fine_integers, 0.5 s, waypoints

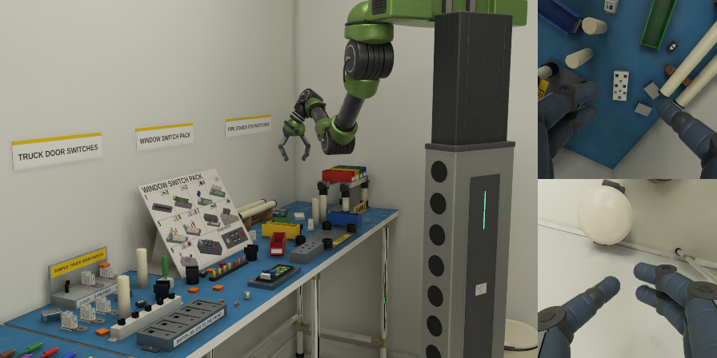R 221 -482 121, 0 0 -100, 61 79 0, 13, tips 0 -15 146, 12 14 147, -12 15 147. L 676 106 262, -2 -3 -100, 50 86 -3, 53, tips 0 35 145, 12 -34 146, -12 -34 146. Base. Camera -1319 1365 545, 86 -49 -16, -50 -87 -1
22050,-48164,12108,-10123,-29712,-46,1271,0,-1536,14555,1152,1436,14678,-1151,1453,14651,67577,10635,26162,-8134,-30252,468,5264,0,3547,14521,1151,-3427,14637,-1151,-3427,14637,0,0,0

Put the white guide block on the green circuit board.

21878,-47941,12257,-10123,-29712,-55,1312,0,-1559,14563,1152,1470,14690,-1151,1486,14663,67402,10890,26236,-8129,-30253,457,5331,0,3567,14522,1151,-3481,14626,-1152,-3482,14627,2485,-4296,-7
